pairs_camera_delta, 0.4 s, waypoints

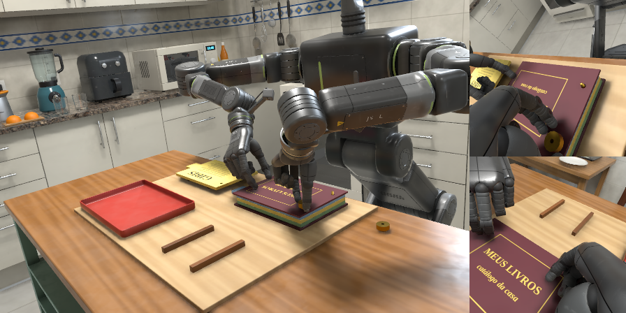R 62 54 980, 50 87 -1, -54 30 -79, 33, tips 15 13 125, 15 80 126, 6 44 74, -10 40 67, -22 39 60. L 139 87 821, 11 95 29, 5 29 -96, 30, tips 14 -24 124, 24 -69 126, 7 -70 125, -10 -40 66, -21 -39 60. Base. Camera 395, -12 -95 -29

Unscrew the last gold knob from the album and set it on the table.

R: position x=+1 y=+4 z=+2 rotation rx=-0.1 ry=+0.0 rz=+0.2 thumb thumb_x=-3 thumb_y=+0 thumb_z=-1 index index_x=+0 index_y=+1 index_z=-1 middle middle_x=+0 middle_y=+0 middle_z=+0 ring ring_x=+0 ring_y=+0 ring_z=+0 little little_x=+0 little_y=+0 little_z=+0 | L: position x=+0 y=+1 z=-1 rotation rx=+5.2 ry=+49.3 rz=+14.5 grip=-1 thumb thumb_x=+0 thumb_y=+1 thumb_z=-1 middle middle_x=+0 middle_y=+0 middle_z=+0 ring ring_x=+0 ring_y=+0 ring_z=+0 little little_x=+0 little_y=+0 little_z=+0 | base forward=+0 left=+0 turn_left=+0.0
